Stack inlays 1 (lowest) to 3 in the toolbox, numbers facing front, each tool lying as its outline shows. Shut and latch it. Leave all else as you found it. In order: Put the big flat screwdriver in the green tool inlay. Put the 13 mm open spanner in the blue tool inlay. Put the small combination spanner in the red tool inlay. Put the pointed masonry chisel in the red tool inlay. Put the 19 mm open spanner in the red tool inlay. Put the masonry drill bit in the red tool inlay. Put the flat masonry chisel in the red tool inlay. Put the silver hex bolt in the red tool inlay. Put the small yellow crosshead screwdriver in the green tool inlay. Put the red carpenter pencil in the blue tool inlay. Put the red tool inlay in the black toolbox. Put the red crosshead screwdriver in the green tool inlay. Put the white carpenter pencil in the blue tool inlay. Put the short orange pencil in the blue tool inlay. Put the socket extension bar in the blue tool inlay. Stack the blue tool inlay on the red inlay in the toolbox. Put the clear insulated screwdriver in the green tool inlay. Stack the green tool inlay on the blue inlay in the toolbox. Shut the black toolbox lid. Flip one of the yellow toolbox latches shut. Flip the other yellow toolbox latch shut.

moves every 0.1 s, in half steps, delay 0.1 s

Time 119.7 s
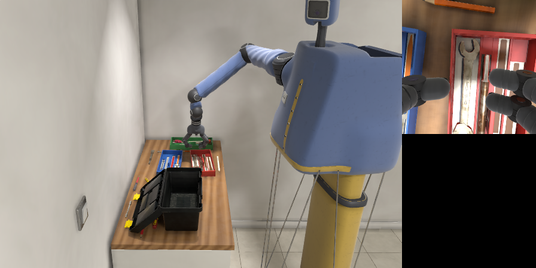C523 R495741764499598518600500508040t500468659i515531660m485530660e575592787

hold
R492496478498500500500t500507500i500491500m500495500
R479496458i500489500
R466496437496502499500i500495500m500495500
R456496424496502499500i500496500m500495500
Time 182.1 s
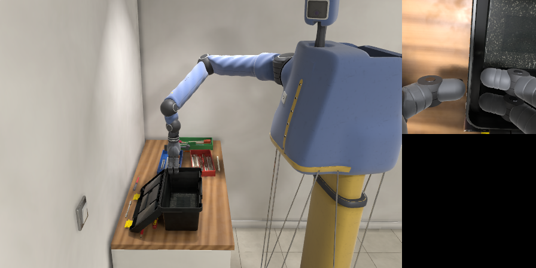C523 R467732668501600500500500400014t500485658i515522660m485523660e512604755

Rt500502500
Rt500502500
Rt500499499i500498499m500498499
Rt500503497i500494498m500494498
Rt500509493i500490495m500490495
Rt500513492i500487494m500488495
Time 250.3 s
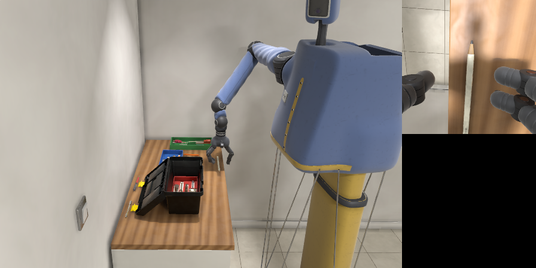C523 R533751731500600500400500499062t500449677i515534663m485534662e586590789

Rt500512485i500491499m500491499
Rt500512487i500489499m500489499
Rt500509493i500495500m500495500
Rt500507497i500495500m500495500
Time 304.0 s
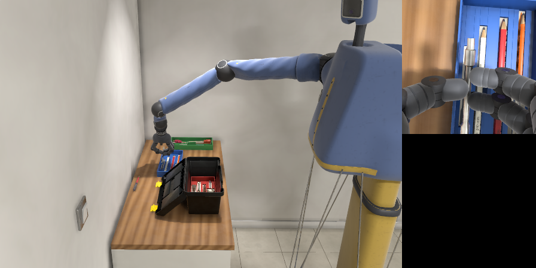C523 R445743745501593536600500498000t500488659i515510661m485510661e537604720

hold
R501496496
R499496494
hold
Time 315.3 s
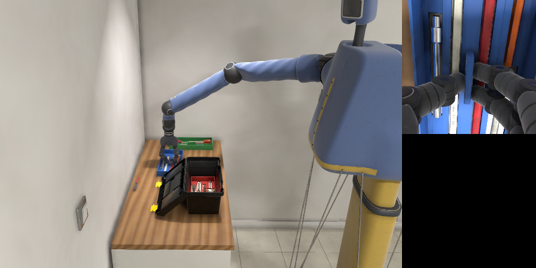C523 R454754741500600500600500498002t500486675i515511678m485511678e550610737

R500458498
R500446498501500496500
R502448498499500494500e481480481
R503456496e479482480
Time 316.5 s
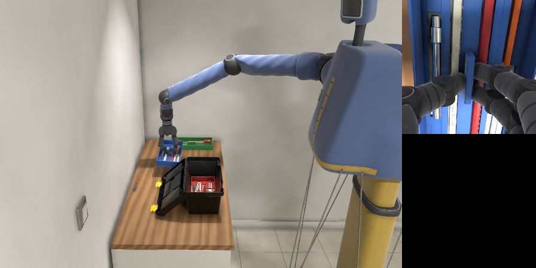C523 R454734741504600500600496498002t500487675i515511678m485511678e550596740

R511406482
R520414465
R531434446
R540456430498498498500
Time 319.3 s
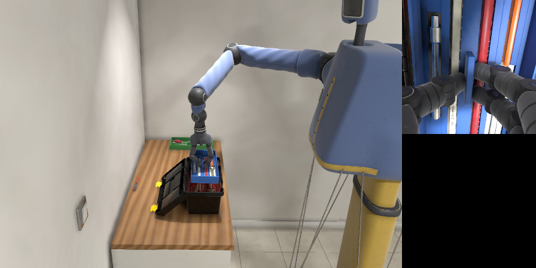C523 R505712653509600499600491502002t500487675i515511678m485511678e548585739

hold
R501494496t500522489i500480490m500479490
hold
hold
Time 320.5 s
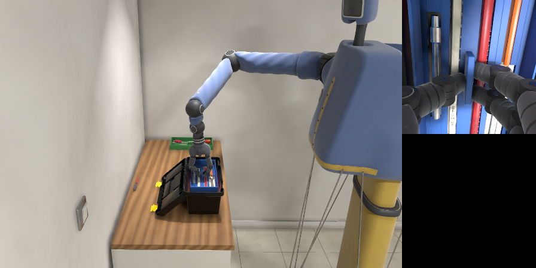C523 R505731653511599499599489502002t500487675i515511678m485510678e546598735

R502546498
R502536498
R502526498
R500518498
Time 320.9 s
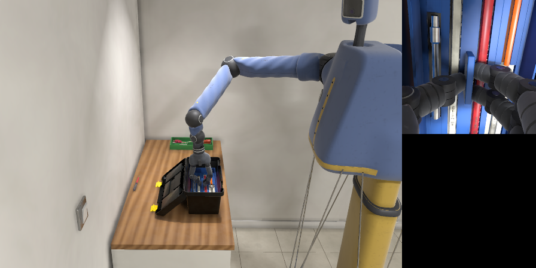C523 R505742653511599499599489502002t500487675i515511678m485510678e546604733

R503516496
R503514496
R502512498
hold
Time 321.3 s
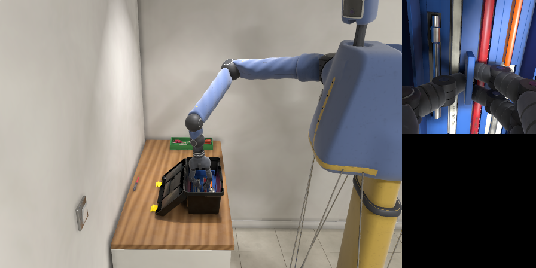C523 R505745653511599499599489502001t500487675i515511678m485511678e546606733

R502510498
hold
hold
R502502498t500522489i500481491
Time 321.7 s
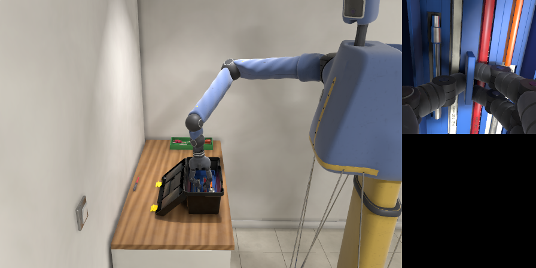C523 R505745653511599499599489502001t500487675i515511677m485511678e545606732

R502496498t500517492i500485494m500484493
R502496498t500506498i500495498m500494498
Rt500499500i500501500m500501500
Rt500498500i500502500m500502500
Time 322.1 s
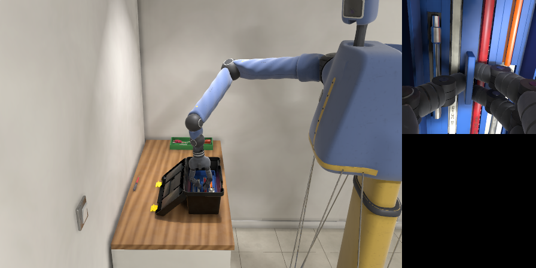C523 R505745653511599499599489502002t500487675i515512678m485511678e546606733

Rt500497499i500502499m500503499
hold
Ri500501500m500501500
Rt500499500
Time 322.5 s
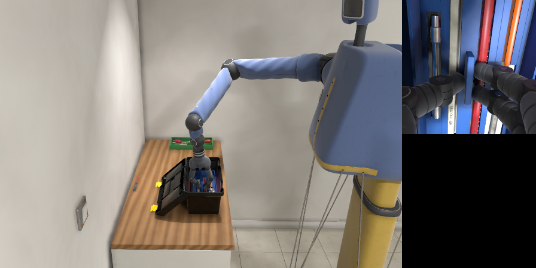C523 R505745653511599499599489502008t500484675i515514677m485514678e546606733

hold
hold
R500478498
R500460498e499478504
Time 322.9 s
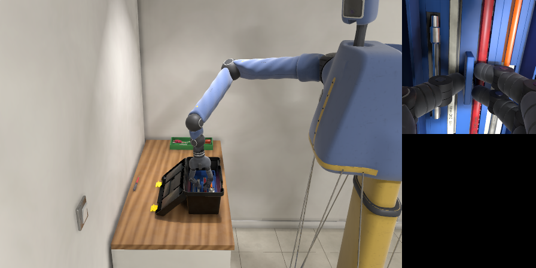C523 R505745653511599499599489503009t500483675i515515678m485515678e546605733

R502450498504500503500e496468501
R503446496507500505500i500501500m500501500e494466499
R503426494512500510500t500500501i500502500m500503500e491456494
R505408495520500514500t500495501i500506500m500507500e483442483
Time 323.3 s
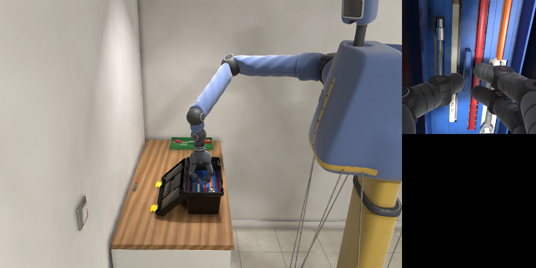C523 R505733653507600502600493502009t500483675i515515678m485515678e545596734

R505402495523500510500t500494501i500507500m500507499
R503406494521500506500t500494501m500505500
R501426496516500503500
R501448496512500500500e475424457
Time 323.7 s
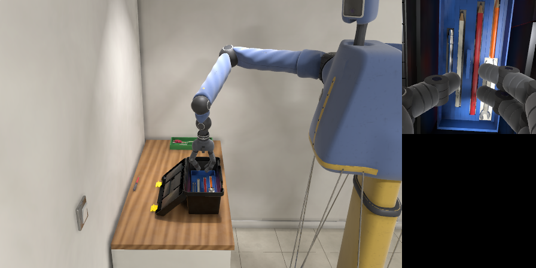C523 R505713652499599516600501502022t500477676i515522678m485522678e541583728

R502474498e481436466
hold
hold
hold
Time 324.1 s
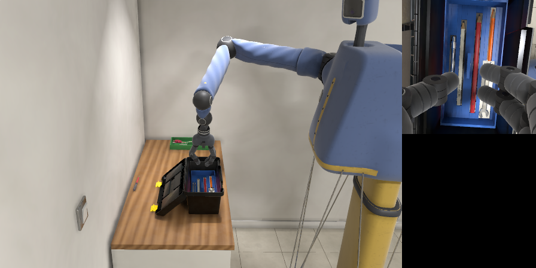C523 R505708652499598520600500502023t500476676i515522678m485522678e538575724

hold
hold
R483496505498510500500t500492500i500508500m500508500e500486498
R459496515496520501500e504476503
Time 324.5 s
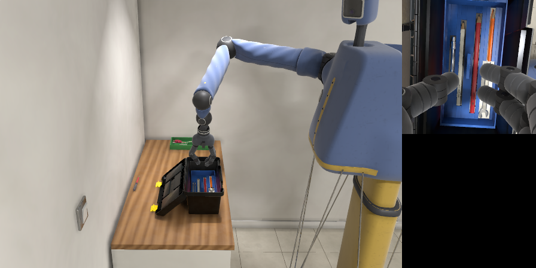C523 R505709653500598520600500501024t500476676i515523678m485522678e538573723

R437496526491532503500m500507500e510490514
R421498533489540504500e513508520
R410496538489544506500t500499500
R408496539488546508500
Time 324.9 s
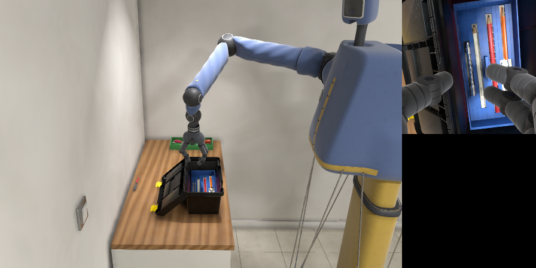C523 R489708659503599514597501474039t500469676i515530678m485530678e540573727

R410496538490548510500
R411496536492548511500
R410496538492546513500e503522507
R410496538492546513500e500520502
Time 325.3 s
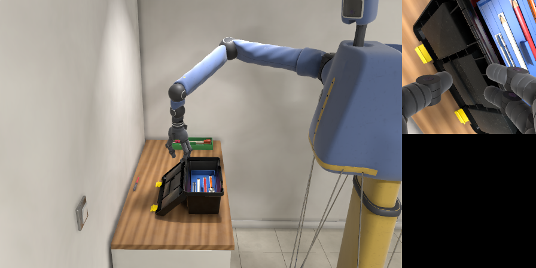C523 R468708668500600505581503441039t500468677i515530678m485530678e541578729

R410498538494546513500
R411498536496546513500
R411498536497548516500
R411498536497548516500
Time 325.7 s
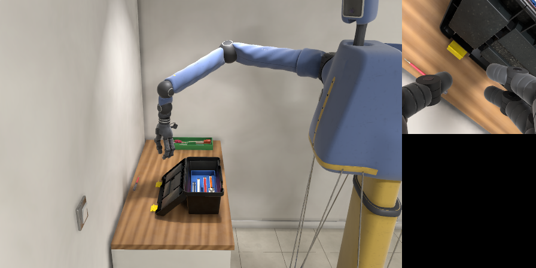C523 R447708677493600502554506416040t500468677i515530678m485530678e540583727

R411496534499546516500e479524468
R411500534502546514500
R413514532502546514500
R422534527502542514500e475564447
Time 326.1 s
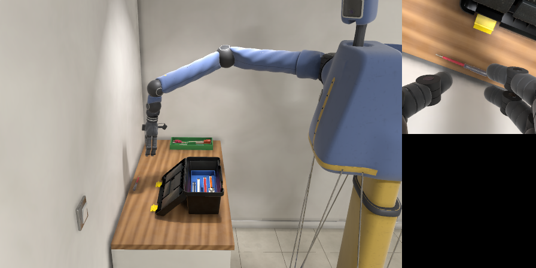C523 R426709686485599505520508402040t500468677i515530678m485530678e534589718

R444560521504530513500e476572447
R465582514505520509500e481572446
R483594503e486574449
R496596497501502504500e489574456
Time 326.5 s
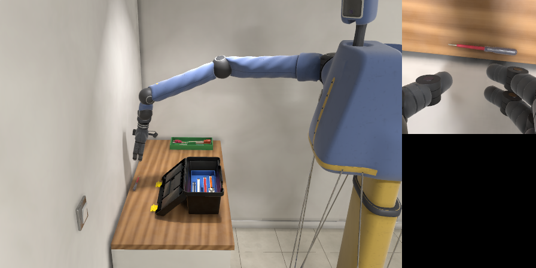C523 R415724691481598510498510400040t500468677i515530678m485531678e530603707

R500592500e490570454
R495582503
R490558510
R486532512
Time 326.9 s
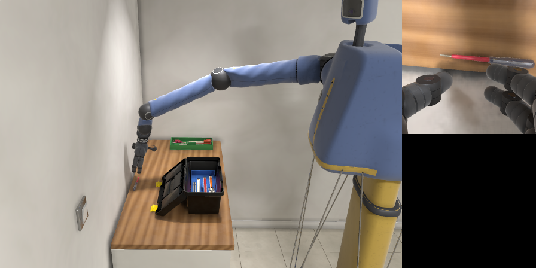C523 R413744692480598510497510400040t500468677i515530678m485531678e529615698

R493512507
R500500498
hold
hold
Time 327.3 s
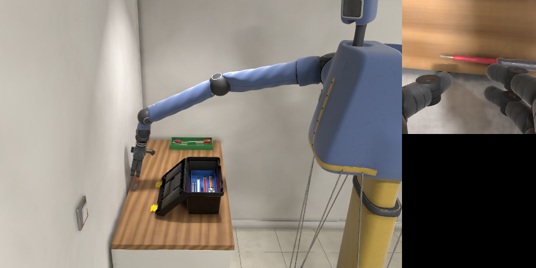C523 R411747694480597510498510401040t500468677i515530678m485531678e528617696

R506516499502498500500
R510536502
R510538500502498500500
R506526499
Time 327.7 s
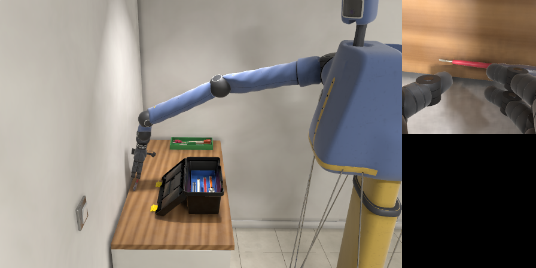C523 R412753695480597511499511401040t500468677i515530678m485531678e529622693

R507520497
R506518499
R504508499
R504504501i500501501
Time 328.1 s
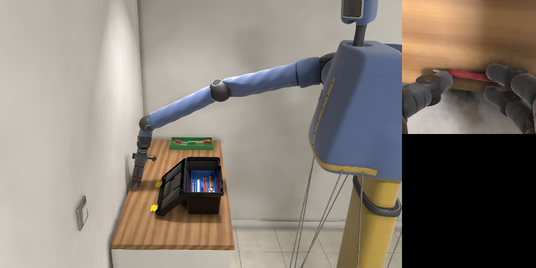C523 R412757694479597510499511401039t500468677i515529677m485531678e529625691

hold
R506504501i500502502
hold
hold
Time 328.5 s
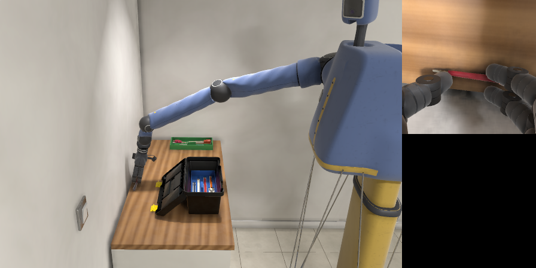C523 R412757694479597510499510401039t500468677i515529677m485531678e529625690

R518504501
R532504501i500503503
R542504501
R545502499i500505503
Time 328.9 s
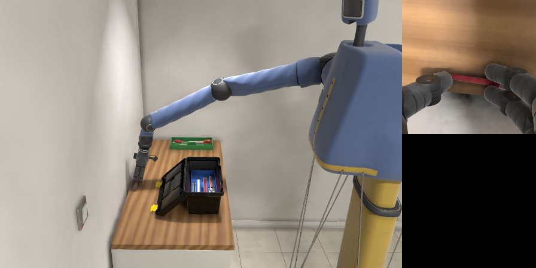C523 R415757695479597511499511401038t500468677i515528677m485530678e531622700

R545504497i500506502
R545504497i500507502
R541504497
R533504497i500507502
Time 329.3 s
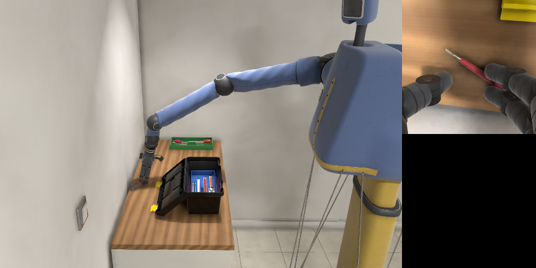C523 R423757695479597511499511401039t500468677i515528678m485530678e535621709

R521504497i500507502
R510502500500500498500
R507490497497498493500
R505476497494498487500i500506501
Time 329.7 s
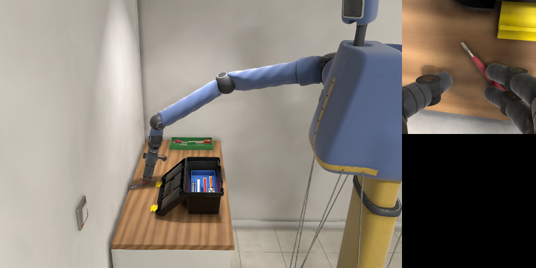C523 R427757695480597510499510401040t500468677i515531679m485530678e536620713

R500456500491500480500i500501500
R498444500488500476500i500497499
R498450500490500478500i500495499
R502464498495500483500i500496499
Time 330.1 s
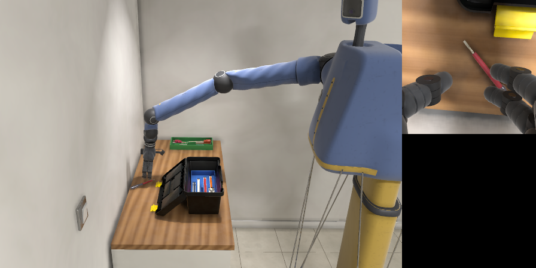C523 R427749695492600503501503400042t500468677i515534679m485530678e532617706

R505478497497500491500i500498499
hold
hold
hold
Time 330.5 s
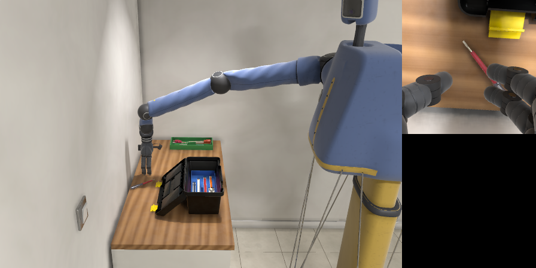C523 R427745695499600500501500400040t500468677i515531678m485530678e529616699

hold
hold
hold
R506496499
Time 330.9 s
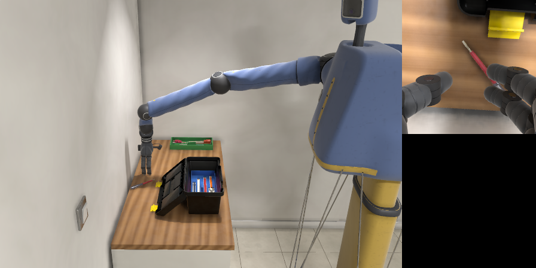C523 R427745695500600500501500400040t500468677i515531678m485530678e529616698

hold
hold
R505496497
hold
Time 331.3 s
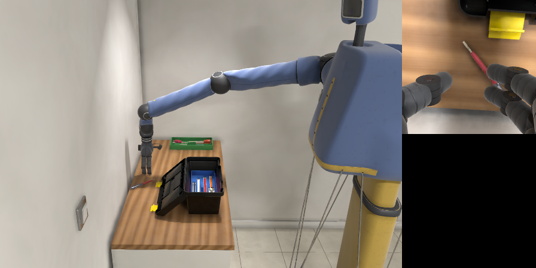C523 R427745695500600500501500400040t500468677i515531678m485530678e529616699

Rt500497501i500503501m500503501
Rt500483505i500517504m500517504
Rt500466505i500538504m500539504
Rt500452501i500546501m500546501
Rt500457496i500542496m500542496
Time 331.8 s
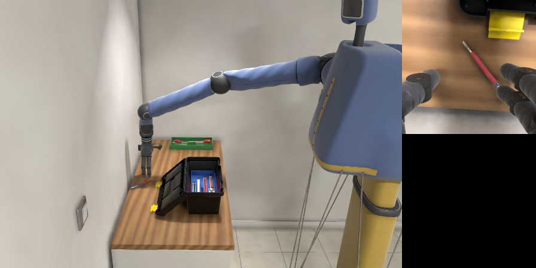C523 R427745695500600500501500400107t500435682i515565683m485565683e529616699

Rt500474495m500525495
Rt500488496i500512496
hold
Rm500502499
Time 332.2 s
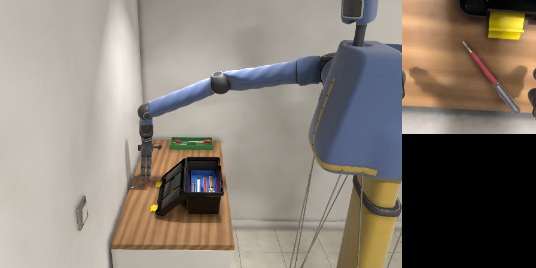C523 R427745695500600500501500400152t500409677i515589678m485589679e529616699

R505496495500494500500t500508500i500492500m500493500
R504496490500484500500t500512500i500487500m500489500
R500496486500472500500t500511500i500488500m500489500
R499496482502458500500t500508499i500489499m500490499e481498456
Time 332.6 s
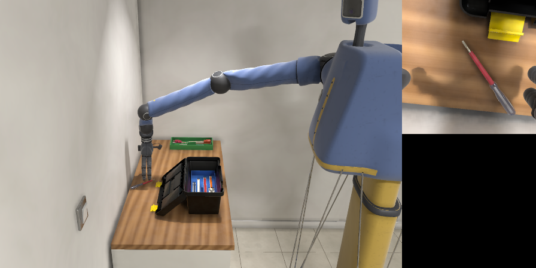C523 R427745694500600499509499400139t500418677i515579678m485581679e529615699

R498496477502450500500t500507499i500489500m500490499e481496456
R496498475500446500500t500506500i500488500m500490500e485502455
R500506478500448500500t500506500i500488500m500489500
R497510479500452500500t500507500i500488500m500488500
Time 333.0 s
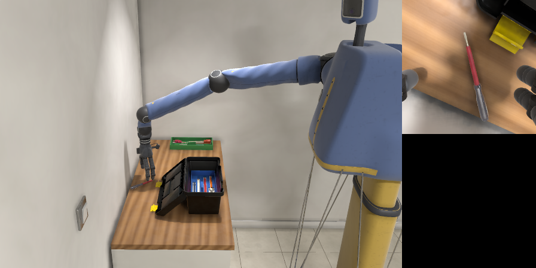C523 R425746689500600499551500414115t500427677i515564678m485567678e526612692

R501520484502462500500t500508500i500488500m500489500
R500526488502480500500t500509500i500488500m500488500
R503522494500494500500t500509500i500488497m500488500
R505508497500498502500t500509499i500488491m500488496
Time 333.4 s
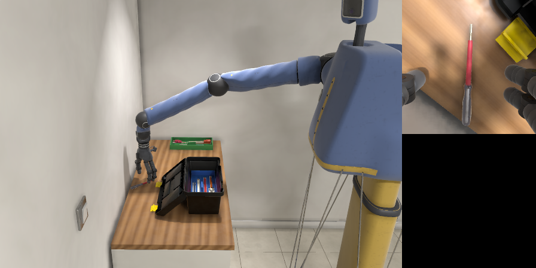C523 R424751686501600500566499425090t500438677i515549677m485552678e525617685

Rt500509499i500487485m500488490
Rt500509500i500488486m500487484
Rt500510499i500489491m500488486
Rt500512491i500490496m500489491
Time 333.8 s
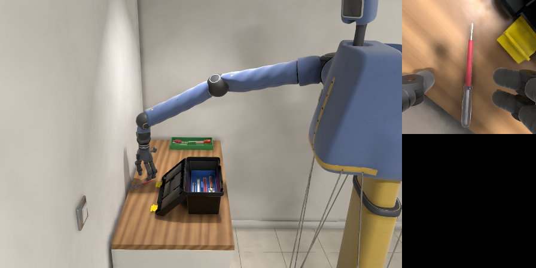C523 R424751687500600500566500425062t500449676i515532661m485535663e525616687

Rt500512487i500490499m500490497
R506498499t500512485i500488500m500489500
Rt500511490i500495500m500488500
Rt500509495i500495500m500495500
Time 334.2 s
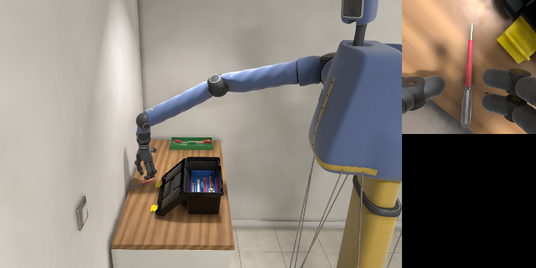C523 R424752687500600500566500425033t500466660i515520660m485522660e525616687

Rt500506499i500497500m500495500
Rt500505500
Rt500507500m500498500
Rt500507500
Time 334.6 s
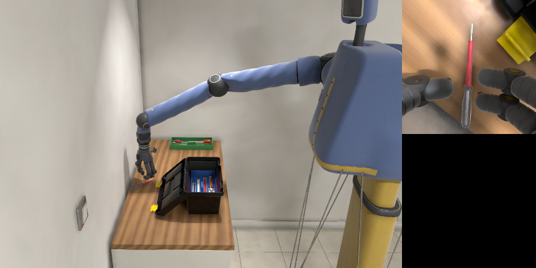C523 R424752687500600500566500425023t500472659i515518660m485518660e525616687

Rt500506500
Rt500505500
Rt500501499i500498499m500498499
Rt500503498i500496498m500497498
Rt500501499i500499499m500499499
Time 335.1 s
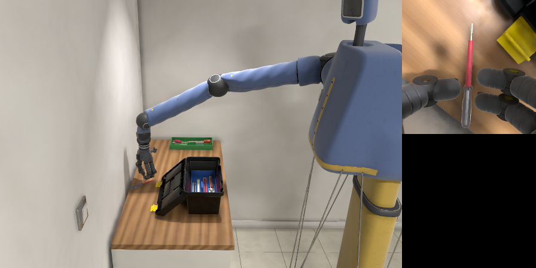C523 R424752687500600500566500425012t500480658i515515659m485515659e525616687

Rt500502501i500501501m500501501
Ri500502501
Rm500501501
R506502499
R505522497
R503540494
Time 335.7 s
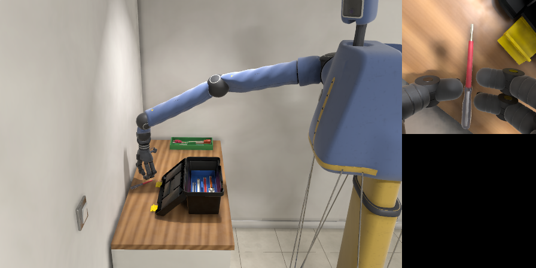C523 R424754687500600499566500425012t500482659i515517660m485517660e525619684

R503540494502500498500
R503534496502498500500e504570416
R505526493e507552446
R509518497e508540465
